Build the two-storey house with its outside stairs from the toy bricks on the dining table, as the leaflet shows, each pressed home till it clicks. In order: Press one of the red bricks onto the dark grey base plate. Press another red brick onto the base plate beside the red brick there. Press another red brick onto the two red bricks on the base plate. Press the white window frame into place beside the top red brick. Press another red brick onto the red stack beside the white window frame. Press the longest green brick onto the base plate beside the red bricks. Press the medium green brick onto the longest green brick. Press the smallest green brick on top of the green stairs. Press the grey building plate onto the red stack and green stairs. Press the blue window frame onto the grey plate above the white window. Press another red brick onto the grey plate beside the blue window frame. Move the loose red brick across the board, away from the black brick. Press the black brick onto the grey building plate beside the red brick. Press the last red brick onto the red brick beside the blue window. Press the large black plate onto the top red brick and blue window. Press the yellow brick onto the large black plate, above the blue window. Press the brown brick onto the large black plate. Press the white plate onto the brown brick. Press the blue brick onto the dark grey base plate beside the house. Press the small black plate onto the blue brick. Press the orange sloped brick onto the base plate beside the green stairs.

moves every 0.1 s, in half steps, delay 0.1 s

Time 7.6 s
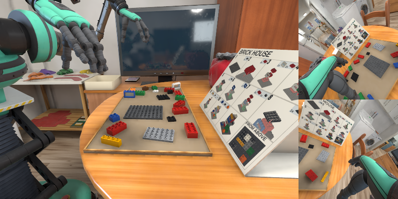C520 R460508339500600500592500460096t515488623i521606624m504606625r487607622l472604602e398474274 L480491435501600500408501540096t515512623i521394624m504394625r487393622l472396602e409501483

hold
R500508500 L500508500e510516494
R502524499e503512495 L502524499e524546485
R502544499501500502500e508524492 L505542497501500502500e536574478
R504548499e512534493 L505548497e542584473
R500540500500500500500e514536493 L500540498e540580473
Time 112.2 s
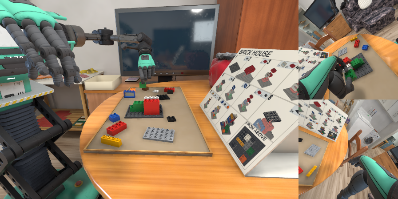C520 R454509319500600500592500460096t515488623i521606624m504607626r487607622l472604602e373484270 L490540422500600499493501600007t518469607i518438608m506455563r490457556l478459551e429485501

L480526408498510500500
L488540443498508500500
L494546476
L500530494
L500514500
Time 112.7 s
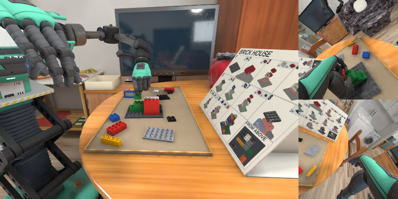C520 R454509318500600500592500460096t515488623i521606624m504607626r487607622l472604602e373484270 L485548402499600498501502600007t518469607i518438608m506455563r490457556l478459551e440482492

L500506502
L500504500
hold
hold
L500500502
hold
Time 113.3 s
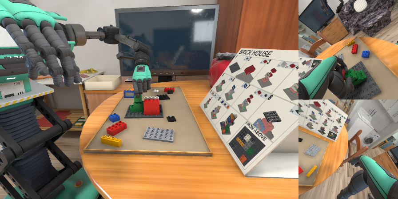C520 R454509318500600500592500460096t515488623i521606624m504607626r487607622l472604602e373484270 L486550402500600498501502600007t518469607i518438608m506455563r490457556l478459551e441482492

hold
hold
L510502501502504499500
L518504502502508499500
L514506501502506500500
L504506501
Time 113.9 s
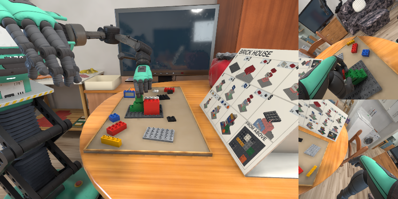C520 R454509319500600500592500460096t515488623i521606624m504607626r487607622l472604602e373484270 L487551402500600499503501600007t518469607i518438608m506455563r490457556l478459551e442482491

L498504501
L497502503
L496502499
L497502495
L499502498
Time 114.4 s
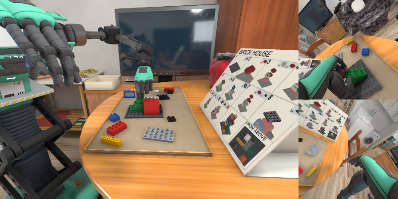C520 R454509319500600500592500460096t515488623i521606624m504607626r487607622l472604602e373484270 L488551403500600499504501600007t518469607i518438608m506455563r490457556l478459551e442482491

L499502504
L501502502
L502504499
L502510499
L502518500502500500500
